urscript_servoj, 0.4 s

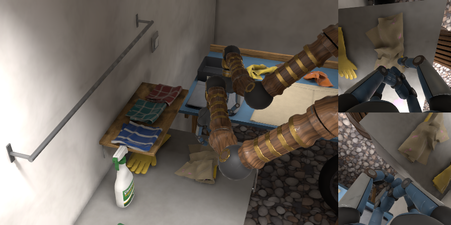R joints -26 46 95 92 -38 -107 -68, 567 -411 1017, 0 35 -94, 100 1 1, 20, tips 0 -15 166, -25 0 113, 0 25 179, 14 0 153. L joints 8 43 -78 88 41 -95 113, 562 -148 1052, 2 -3 -100, -75 -66 0, 30, tips 0 25 179, -26 0 114, 0 -25 179, 4 0 159. Torso joints 666. Base. Camera 279 1205 2206, 26 -76 -59, -95 -32 -1
servoj([-0.4624, 0.7995, 1.6593, 1.6094, -0.6547, -1.8639, -1.1929]) # right
rq_move(229) # right
set_thumb([0.000, -0.015, 0.166]) # right
set_index([-0.025, 0.000, 0.113]) # right
set_middle([0.000, 0.025, 0.179]) # right
set_ring([0.014, 0.000, 0.153]) # right
servoj([0.1417, 0.7472, -1.3632, 1.5344, 0.7143, -1.6505, 1.9660]) # left
rq_move(216) # left
set_thumb([0.000, 0.025, 0.179]) # left
set_index([-0.026, 0.000, 0.114]) # left
set_middle([0.000, -0.025, 0.179]) # left
set_ring([0.004, 0.000, 0.159]) # left
set_torso([0.666])
set_base([0.000, 0.000, 0.0000])

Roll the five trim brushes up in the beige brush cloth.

servoj([-0.5896, 0.7933, 1.6935, 1.6476, -0.6368, -1.8232, -1.1540]) # right
set_thumb([0.000, -0.015, 0.167]) # right
set_index([-0.026, 0.000, 0.114]) # right
set_middle([0.000, 0.026, 0.179]) # right
set_ring([0.016, 0.000, 0.152]) # right
servoj([0.2442, 0.7412, -1.4266, 1.5540, 0.7200, -1.5886, 1.7704]) # left
rq_move(220) # left
set_thumb([0.000, 0.021, 0.176]) # left
set_index([-0.026, 0.000, 0.113]) # left
set_ring([0.017, 0.000, 0.150]) # left
set_base([0.000, 0.000, -0.0002])
